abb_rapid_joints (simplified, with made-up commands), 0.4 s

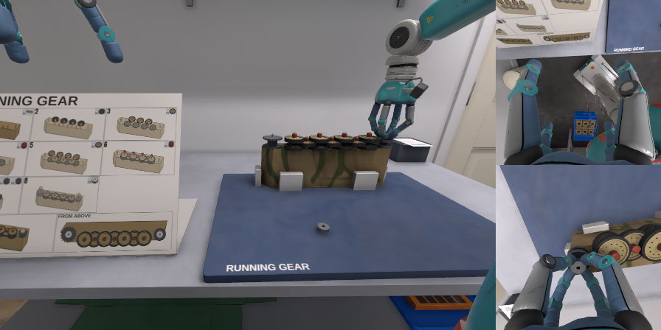R joints 22 116 -52 86 -60 65 166, 286 -687 964, 0 1 -100, 99 -11 0, 15, tips 0 -14 123, 14 0 123, 0 15 122, -15 0 123. L joints 110 19 -71 75 -73 96 -10, 415 -52 1112, 0 0 -100, 0 -100 0, 126, tips 0 73 123, 73 0 123, 0 -73 123, -73 0 123. Torso joints 446. Base. Head -43 21. Camera 145 -63 1078, 68 -64 -36, -68 -73 0
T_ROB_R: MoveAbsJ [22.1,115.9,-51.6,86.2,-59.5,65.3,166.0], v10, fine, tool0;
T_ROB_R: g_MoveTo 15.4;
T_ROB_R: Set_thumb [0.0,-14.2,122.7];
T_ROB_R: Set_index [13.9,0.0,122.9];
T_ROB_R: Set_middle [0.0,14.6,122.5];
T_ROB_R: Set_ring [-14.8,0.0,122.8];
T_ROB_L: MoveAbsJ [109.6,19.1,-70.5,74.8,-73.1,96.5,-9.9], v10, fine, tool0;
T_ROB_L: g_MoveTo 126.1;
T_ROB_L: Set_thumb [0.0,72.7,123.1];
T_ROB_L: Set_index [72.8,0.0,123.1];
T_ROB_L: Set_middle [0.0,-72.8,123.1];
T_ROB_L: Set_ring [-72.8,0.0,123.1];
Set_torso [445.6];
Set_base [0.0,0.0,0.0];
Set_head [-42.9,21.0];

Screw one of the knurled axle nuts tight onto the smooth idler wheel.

T_ROB_R: MoveAbsJ [22.2,116.3,-51.5,86.4,-59.3,65.5,165.8], v10, fine, tool0;
T_ROB_R: g_MoveTo 0.7;
T_ROB_R: Set_thumb [0.0,-12.2,121.7];
T_ROB_R: Set_index [9.5,0.0,121.4];
T_ROB_R: Set_middle [0.0,10.6,121.0];
T_ROB_R: Set_ring [-10.3,0.0,121.3];
T_ROB_L: MoveAbsJ [109.5,19.2,-70.5,74.9,-73.1,96.5,-9.8], v10, fine, tool0;
Set_base [-0.1,-0.1,0.0];
